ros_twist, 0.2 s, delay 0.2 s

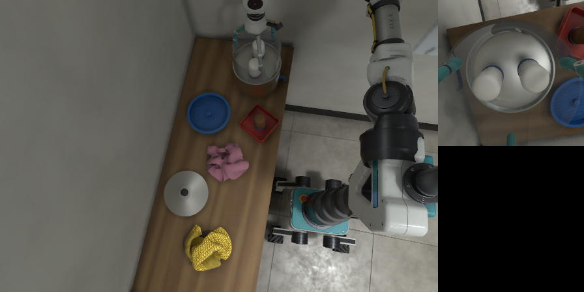R 396 -546 239, 0 0 -100, 70 71 0, 160, tips 0 -87 199, 75 43 199, -74 43 200. Base. Camera 325 131 1276, 15 -25 -96, -98 -13 -12

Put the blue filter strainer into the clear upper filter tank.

twist: {linear: {x: 0.055, y: 0.057, z: 0.112}, angular: {x: 0.01, y: 0.03, z: 0.35}}
gripper: {position: 0.125}
thumb: {thumb_x: 0.000, thumb_y: 0.037, thumb_z: 0.001}
index: {index_x: -0.031, index_y: -0.017, index_z: 0.001}
middle: {middle_x: 0.028, middle_y: -0.018, middle_z: 0.000}
cmd_vel: {linear: {x: 0.000, y: 0.000}, angular: {z: 0.00}}
